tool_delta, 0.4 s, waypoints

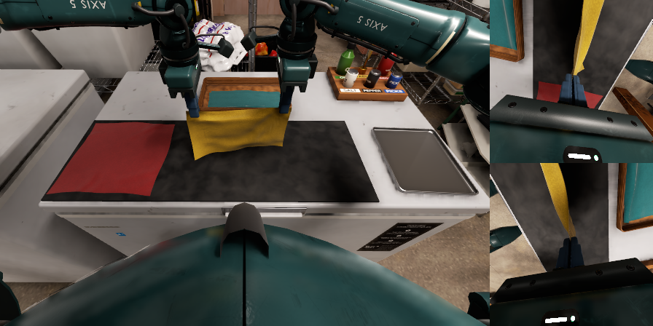R 90 301 399, 0 100 0, 1 0 100, 2. L -118 313 399, 0 100 1, 1 1 -100, 2. Base. Head 0 52. Camera 1287, 0 79 61, 100 0 0

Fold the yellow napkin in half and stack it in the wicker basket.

R500502479500500500498 L500498470500500500498 B500500500 E500500
